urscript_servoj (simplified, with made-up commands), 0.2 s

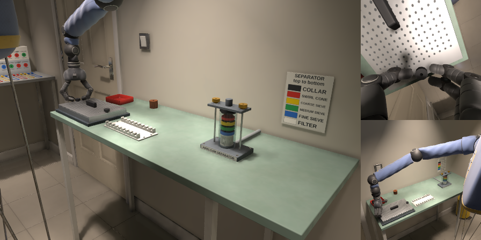R joints 76 3 -102 56 -72 -5 30, 876 82 894, -1 1 -100, -40 92 1, 34, tips 0 -29 158, 15 27 160, -15 27 160. Torso joints 932. Base. Camera -481 -652 1267, 94 12 -32, 13 -99 0
servoj([1.3246, 0.0585, -1.7753, 0.9739, -1.2488, -0.0800, 0.5192])
rq_move(198)
set_thumb([0.000, -0.029, 0.158])
set_index([0.015, 0.027, 0.160])
set_middle([-0.015, 0.027, 0.160])
set_torso([0.932])
set_base([0.000, 0.000, 0.0000])

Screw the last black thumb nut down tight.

servoj([1.3243, 0.0585, -1.7748, 0.9738, -1.2491, -0.0803, 0.5220])
rq_move(213)
set_thumb([0.000, -0.024, 0.158])
set_index([0.015, 0.023, 0.160])
set_middle([-0.015, 0.022, 0.160])
